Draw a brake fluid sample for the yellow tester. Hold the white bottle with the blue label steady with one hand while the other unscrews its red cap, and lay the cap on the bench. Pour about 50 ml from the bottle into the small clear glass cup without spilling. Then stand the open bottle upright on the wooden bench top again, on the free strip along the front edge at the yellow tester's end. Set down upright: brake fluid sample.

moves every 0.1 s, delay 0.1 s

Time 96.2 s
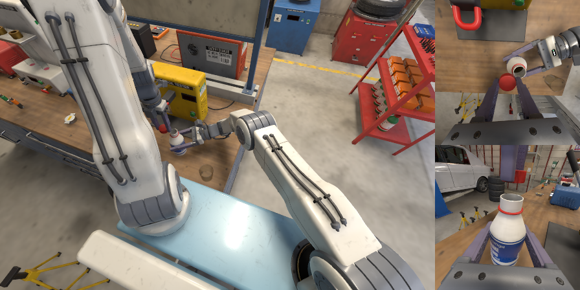C557 R445662358404526486485500599064e523591320 L439640357501600500597499476036e450516318

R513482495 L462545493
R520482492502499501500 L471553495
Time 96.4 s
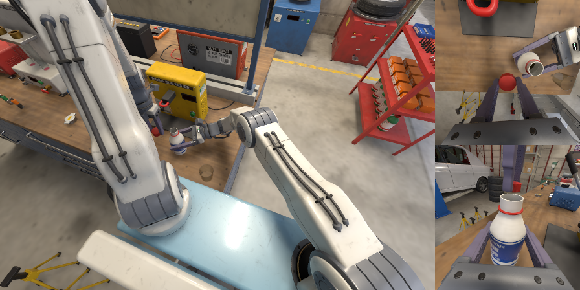C557 R446659358404526486486500599064e524587320 L432646356501600500597499476036e445521322

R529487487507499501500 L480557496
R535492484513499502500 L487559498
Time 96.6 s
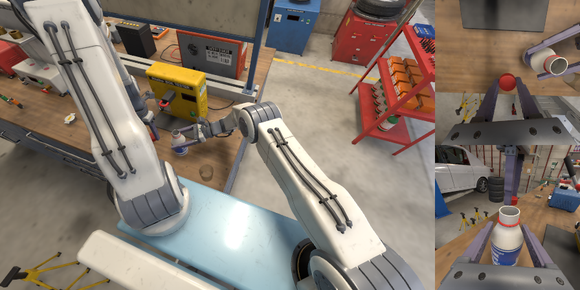C557 R449656356404526486485499599064e526582321 L427655355501600500597499476036e440527328

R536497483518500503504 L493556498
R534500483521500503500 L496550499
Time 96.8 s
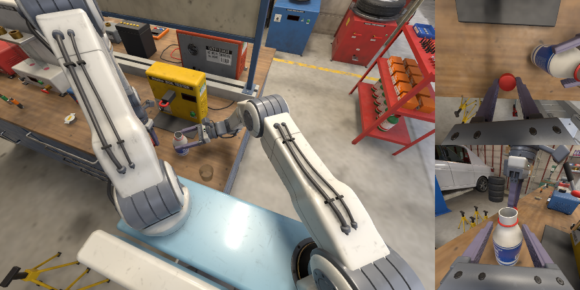C557 R455655354404526488485491598065e529577321 L425665355500600500597499476036e436534333

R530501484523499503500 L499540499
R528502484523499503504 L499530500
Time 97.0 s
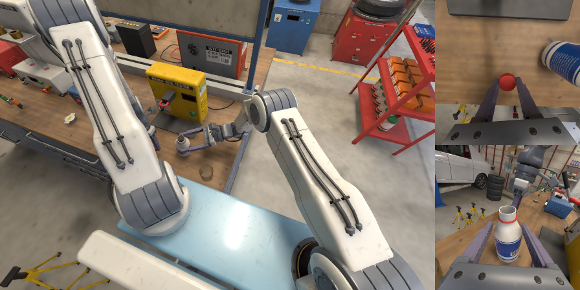C557 R461655351403525492486478597066e532574322 L425673355500600500597500476036e434540337

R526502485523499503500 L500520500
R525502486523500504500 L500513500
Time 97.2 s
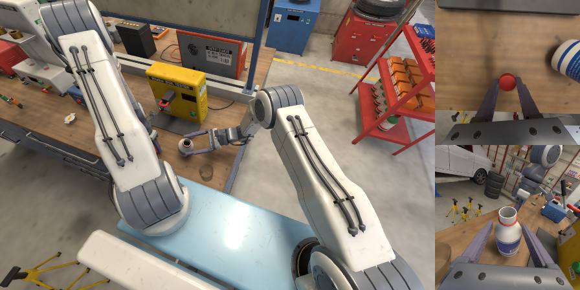C557 R465655348403524495486465593066e534573322 L425678355500600500597500476036e432544339

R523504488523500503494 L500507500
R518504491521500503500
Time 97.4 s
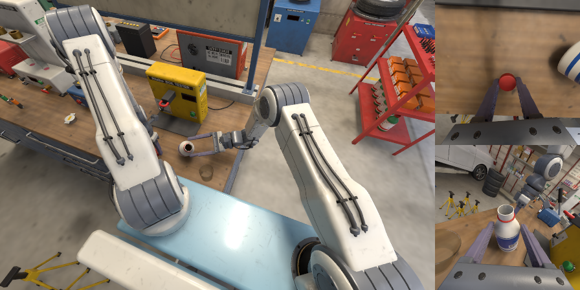C557 R469656346403523498487453587059e537572323 L425680355500600500597500476036e432545340

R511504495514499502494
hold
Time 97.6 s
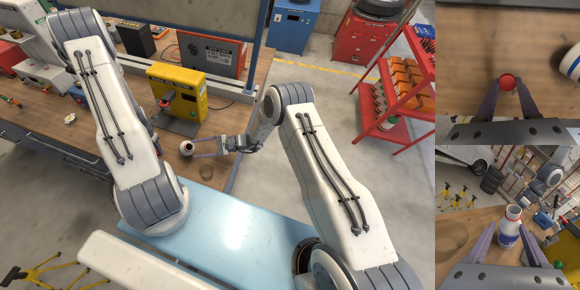C557 R472656345402521501488443581048e538573323 L425680355500600500597500476036e432545340

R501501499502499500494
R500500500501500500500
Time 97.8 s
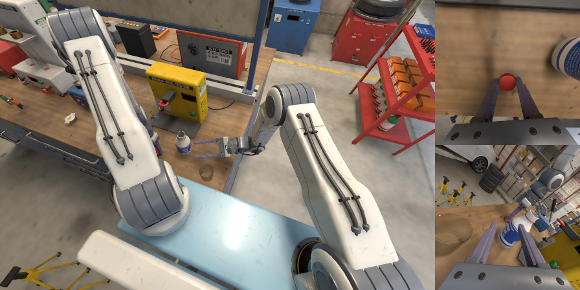C557 R473657344402521501488440579042e539573323 L424680355500600500597500476036e432545340

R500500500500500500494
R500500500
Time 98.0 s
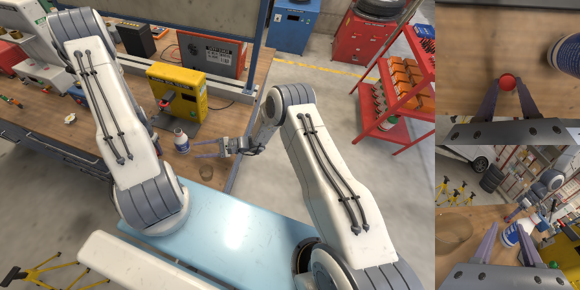C557 R473657344402521501488439579036e539573323 L425680355500600500597500476036e432545340

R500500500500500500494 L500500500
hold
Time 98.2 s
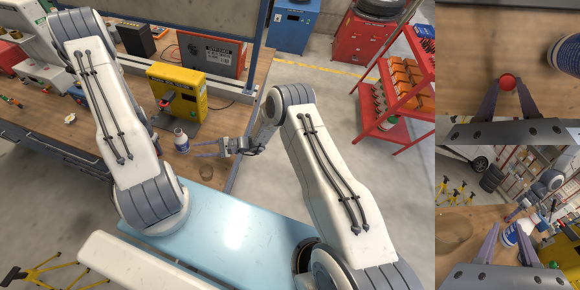C557 R473657344402521501488440579030e539573323 L424680355500600500597500476036e432545340

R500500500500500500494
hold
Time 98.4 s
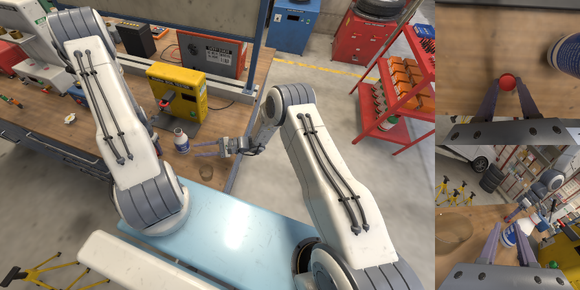C557 R473657344402521501488439579024e539573323 L425680355500600500597500476036e432545340

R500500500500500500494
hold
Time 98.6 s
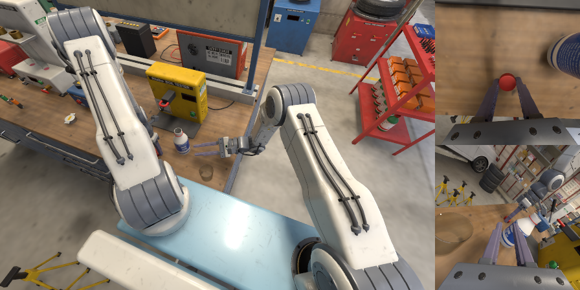C557 R473657344402521501488440579018e539573323 L425680355500600500597500476036e432545340

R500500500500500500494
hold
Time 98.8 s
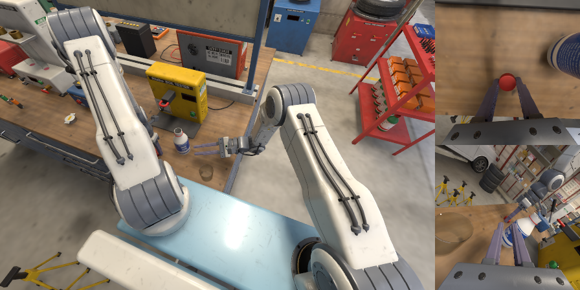C557 R473657344402521501488440579012e539573323 L425680355500600500597500476036e432545340

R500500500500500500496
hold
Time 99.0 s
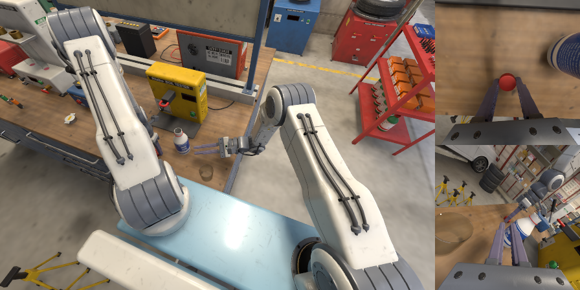C557 R473657344402521501488440579005e539573323 L425680355500600500597500476036e432545340

R500499501499500500540 L500500500500500500520
R499500504496500499540
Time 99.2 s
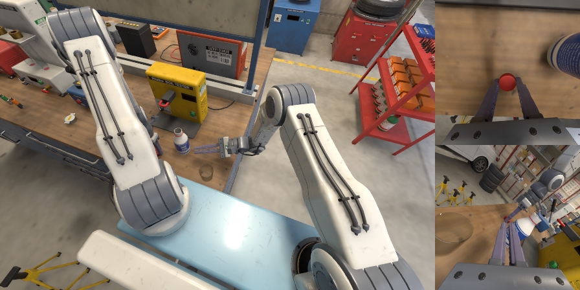C557 R473657344402521501488440579005e539573323 L425680355500600500597500476036e432545340

R499500509491500498540
R499500515486500498536
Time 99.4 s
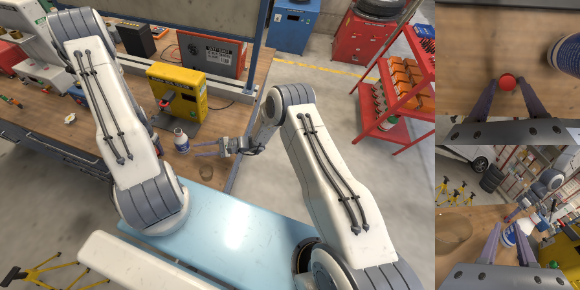C557 R473657345402521500488442580054e539573323 L425680355500600500597500476056e432545340

R499500520481500497500 L500499500
R499500524479500497500 L500494500
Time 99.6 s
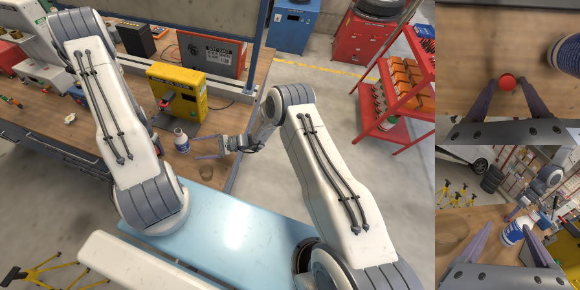C557 R473657347403522498487449585080e539574323 L425680355500600500597500476056e432545340

R498500525478500496500 L500488500
R498500524477500496500 L500480500
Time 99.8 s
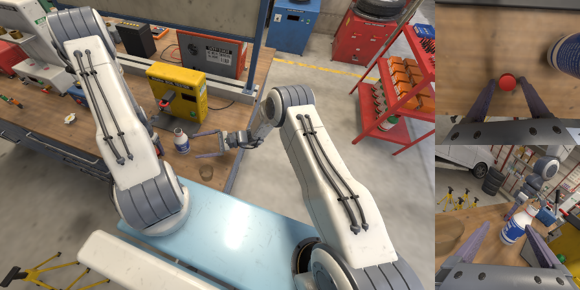C557 R472657351403524495486460590080e539576324 L424679355500600500597500476056e432544339

R497500523477501496500 L499473500
R497500521478501497500 L498464501
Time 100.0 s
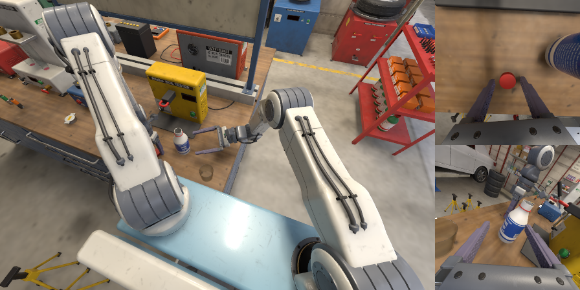C557 R472657355404525492485472595080e539578324 L424676355500600500597500476056e433540337

R496501518479501497500 L496457502
R496501514483500497500 L494450503
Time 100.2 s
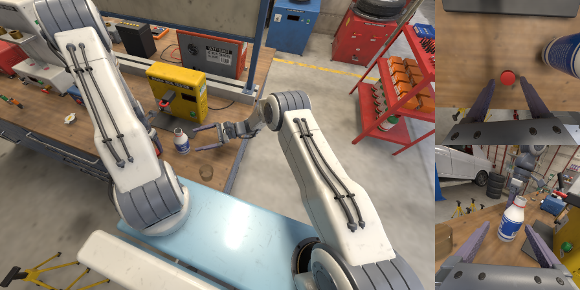C557 R472657359404526489485485598080e539582324 L424670355500600500597500476056e435535334

R496501510487500498500 L491447504
R497500506492500499500 L489446505
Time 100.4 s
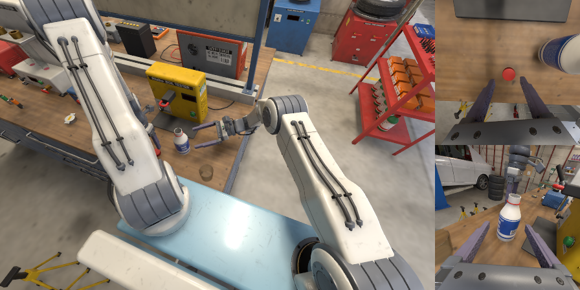C557 R471657361404526486484495599080e539584324 L423662356500600500597500476056e437529329

L487450506
L487459506
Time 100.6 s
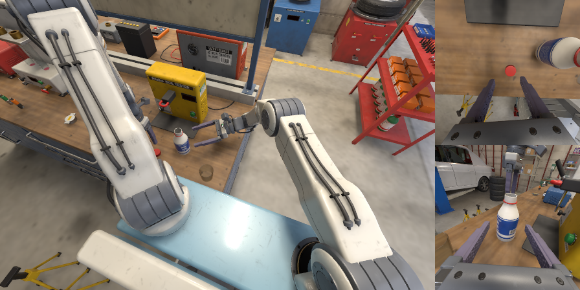C557 R470657362405526485484500599080e539586324 L421653356500600500597500476056e439524324

L489469505
L493482503
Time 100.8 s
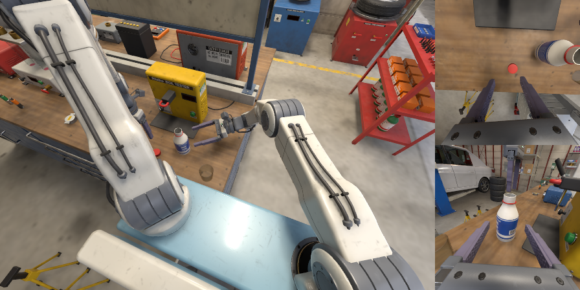C557 R470657362405526485484500599080e539586324 L419646357500600500597500476056e440521321

L497491502
hold
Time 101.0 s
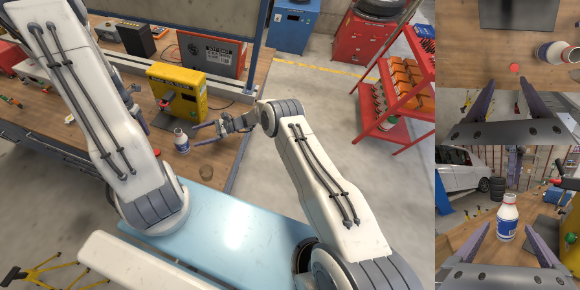C557 R470657362405526485484500599080e539586324 L418643358500600500597500476056e440520320

hold
hold
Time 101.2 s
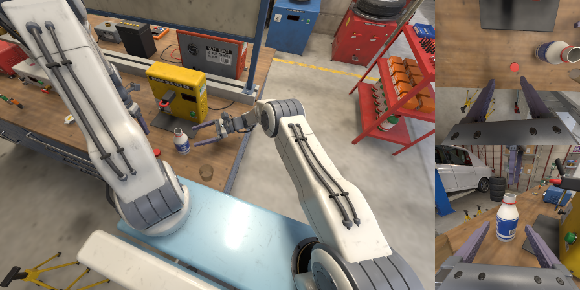C557 R470657362405526485485500599080e539586324 L418643358500600500597500476056e440520320

R492502499
R484504498
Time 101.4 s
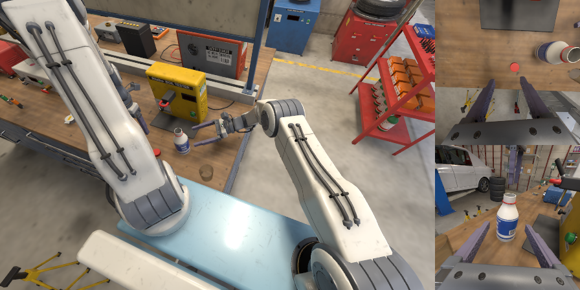C557 R470657362405526485485500599080e538586324 L418643358500600500597500476056e440520320

R473507496
R467509494
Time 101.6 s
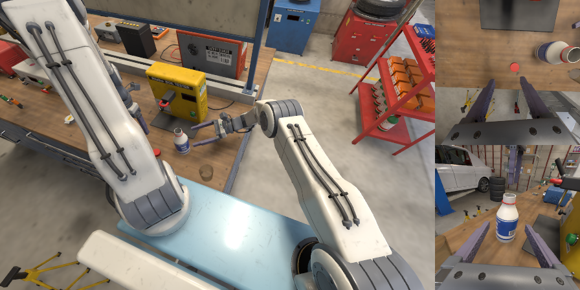C557 R467658362405526485484500599080e536587324 L418643358500600500597500476056e440520320

R463510494500501500500
R463510494
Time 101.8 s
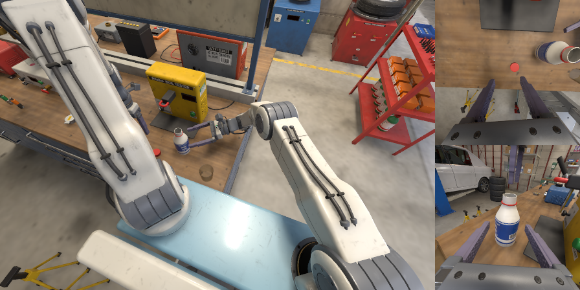C557 R462660361405526485484500599080e532589323 L418643358500600500597500476056e440520320

R467509495
R473507496
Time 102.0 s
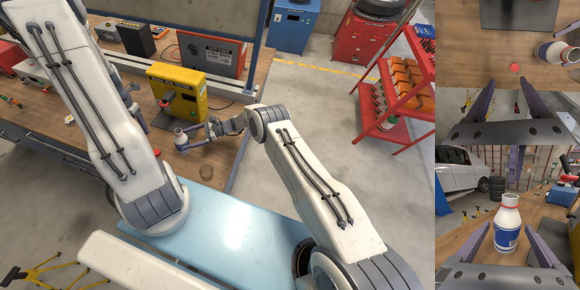C557 R455661360404526485485500599080e529591322 L418643358500600500597500476056e440520320

R481505497
R487503498
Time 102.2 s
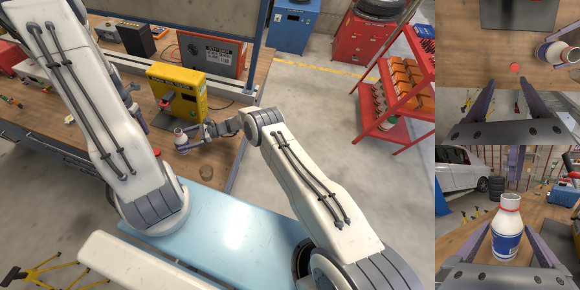C557 R451663360404526486485500599080e526593321 L418643358500600500597500476056e440520320

hold
hold
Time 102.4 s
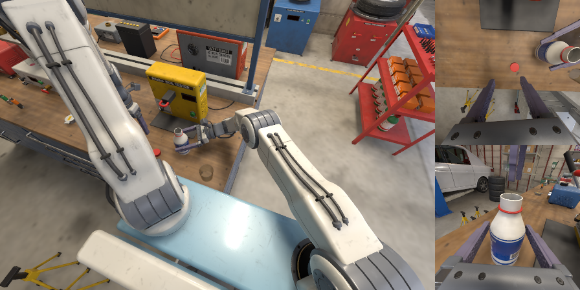C557 R449663359404526486485500599080e525593321 L418643358500600500597500476056e440520320

hold
hold
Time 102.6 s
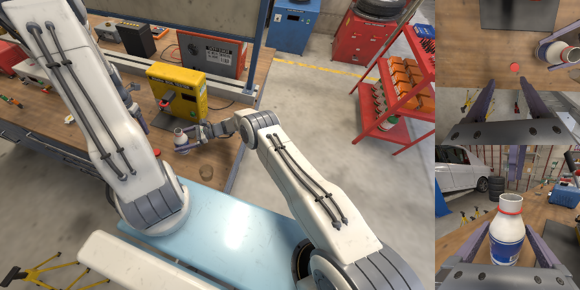C557 R449663359404526486485500599080e525593321 L418643358500600500597500476056e440520320

R500500500500500500494
hold
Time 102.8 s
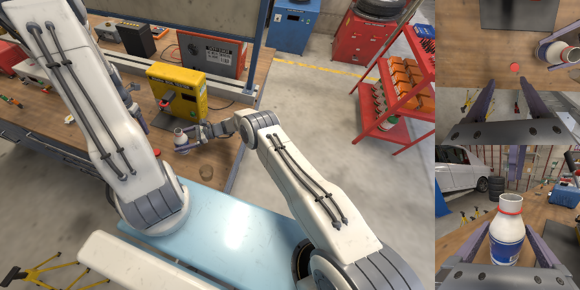C557 R449663359404526486485500599080e525593321 L418643358500600500597500476056e440520320

hold
R500500499500500500494
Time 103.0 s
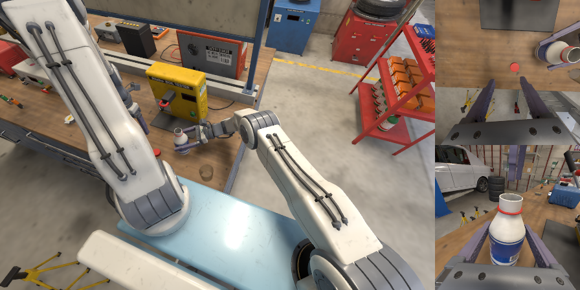C557 R449663359404526486485500599074e525593321 L418643358500600500597500476056e440520320

hold
R500500500500500500494
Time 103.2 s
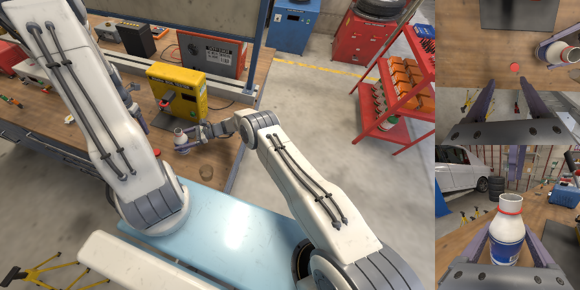C557 R449663359404526486485500599068e525593321 L418643358500600500597500476056e440520320

hold
R500500500500500500494
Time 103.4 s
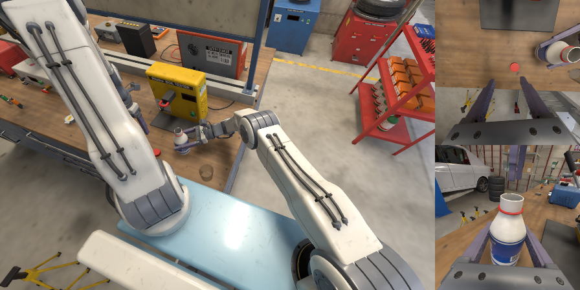C557 R449663359404526486485500599064e525593321 L418643358500600500597500476056e440521320

hold
hold
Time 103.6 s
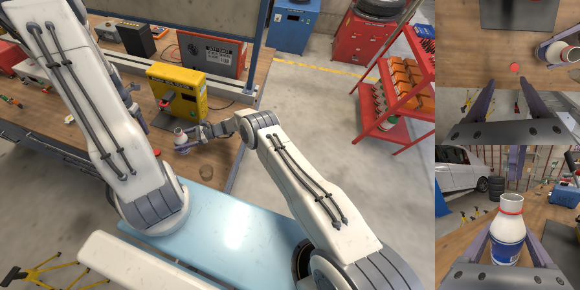C557 R449663359404526486485500599064e525593321 L418643358500600500597500476056e440520320

hold
hold
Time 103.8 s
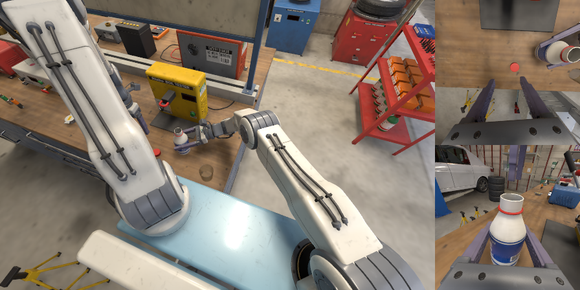C557 R449663359404526486485500599064e525593321 L418643358500600500597500476056e440520320

R501496500
R501492499
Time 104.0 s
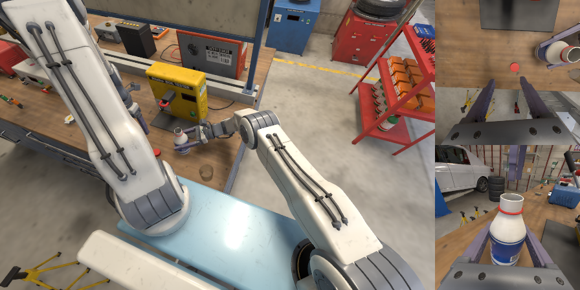C557 R449663359404526486485500599064e525593321 L418643358500600500597500476056e440520320

R503487499
R505484497
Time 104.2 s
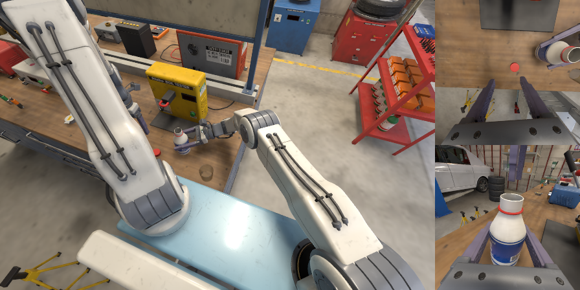C557 R449662359404526486485500599064e525591321 L418643358500600500597500476056e440520320

R512482494
R519482491502499500500
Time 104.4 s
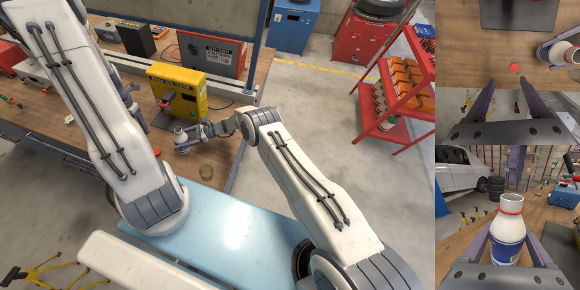C557 R450660359404526486485500599064e526587321 L418643358500600500597500476056e440520320

R526485487508499501500
R531490483514499502500
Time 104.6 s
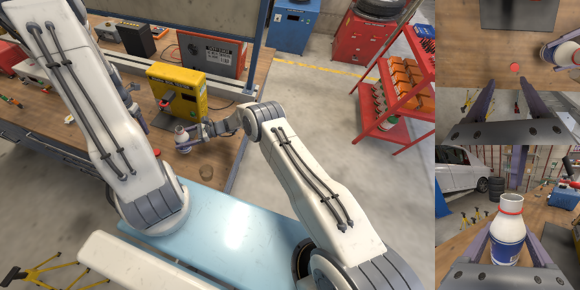C557 R453657357404526486485499599064e528582322 L418643358500600500597500476056e440520320

R531495481519500503500
R529498482521500503500
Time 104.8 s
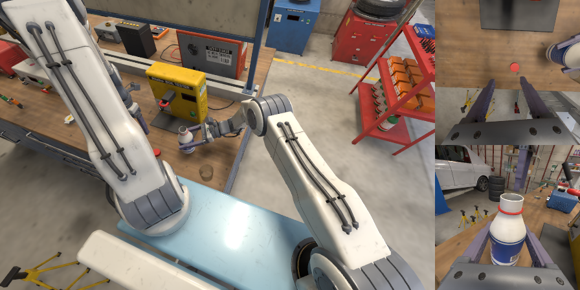C557 R458655354404526488485490598064e531577322 L418643358500600500597500476056e440520320

R526500483522499503500
R524501484523499504500
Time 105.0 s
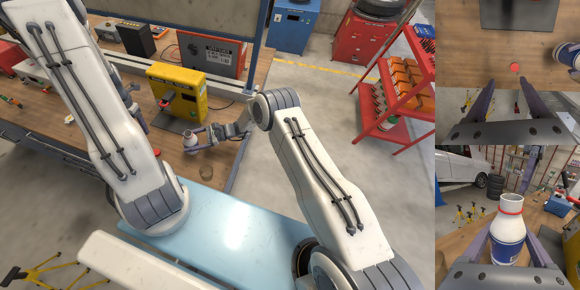C557 R463655351404526492486478597064e533574322 L418643358500600500597500476056e440520320

R523501485523499504500
R522502486523499504500
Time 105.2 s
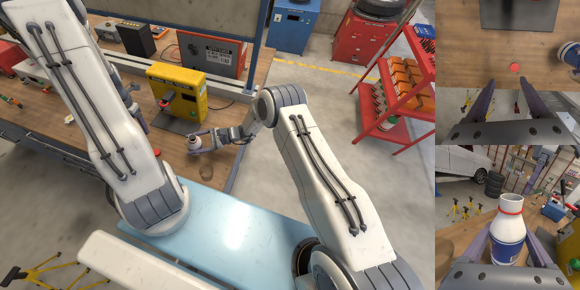C557 R467655349403524494486465593064e535573322 L418643358500600500597500476056e440520320

R520503488523500503500
R517505489523500503500
